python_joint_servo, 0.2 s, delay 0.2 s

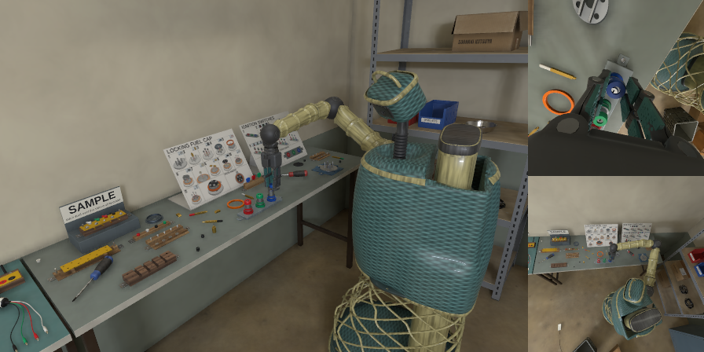R joints 117 33 81 117 113 86 -3, 587 -7 93, 0 0 -100, -99 10 0, 29. Torso joints 400. Base. Camera -155 1228 735, 49 -78 -39, -86 -52 -6
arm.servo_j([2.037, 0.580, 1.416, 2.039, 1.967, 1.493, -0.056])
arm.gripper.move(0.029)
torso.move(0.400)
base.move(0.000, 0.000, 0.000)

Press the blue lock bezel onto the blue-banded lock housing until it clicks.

arm.servo_j([2.034, 0.561, 1.414, 2.028, 1.965, 1.487, -0.051])
arm.gripper.move(0.018)
